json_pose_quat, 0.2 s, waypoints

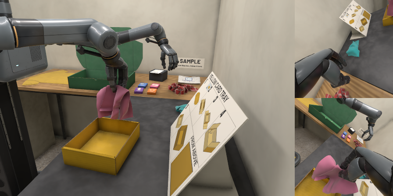R 562 -93 206, 0 0 -100, 11 99 0, 1, tips 17 32 124, 24 49 124, 6 50 125, -13 48 121. L 733 369 196, 0 -1 -100, -75 66 -1, 31, tips 16 -23 123, 26 -71 124, 6 -71 125, -15 -71 121. Base. Camera 803 -809 444, -15 92 -35, 99 16 1
{"right": {"position": [0.562, -0.093, 0.206], "rotation": [0.001, 0.053, 0.999, 0.001], "gripper": 0.001, "thumb": [0.017, 0.032, 0.124], "index": [0.024, 0.049, 0.124], "middle": [0.006, 0.050, 0.125], "ring": [-0.013, 0.048, 0.121]}, "left": {"position": [0.733, 0.369, 0.196], "rotation": [0.001, 0.411, -0.912, 0.004], "gripper": 0.031, "thumb": [0.016, -0.023, 0.123], "index": [0.026, -0.071, 0.124], "middle": [0.006, -0.071, 0.125], "ring": [-0.015, -0.071, 0.121]}, "base": [0.000, 0.000, 0.000]}

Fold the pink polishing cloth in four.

{"right": {"position": [0.561, -0.122, 0.206], "rotation": [-0.001, 0.061, 0.998, 0.000], "gripper": 0.000, "thumb": [0.018, 0.049, 0.119], "index": [0.023, 0.044, 0.122], "middle": [0.006, 0.044, 0.122], "ring": [-0.012, 0.048, 0.121]}}
